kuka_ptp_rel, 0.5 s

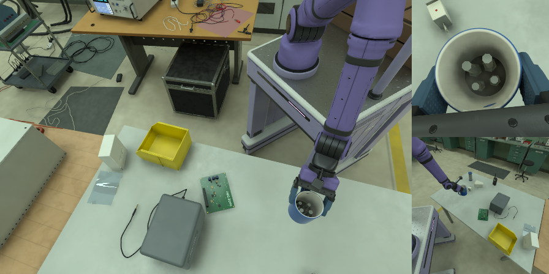R joints -59 40 -3 121 -147 28 -17, 616 436 195, 59 41 -69, 61 -79 5, 79. Camera 911 509 888, -18 -53 -83, -88 47 -11

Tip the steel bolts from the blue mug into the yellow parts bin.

PTP_REL {A1 3.96, A2 -3.98, A3 -6.19, A4 5.72, A5 1.08, A6 -1.62, A7 -2.46}
GRIP(69.3)
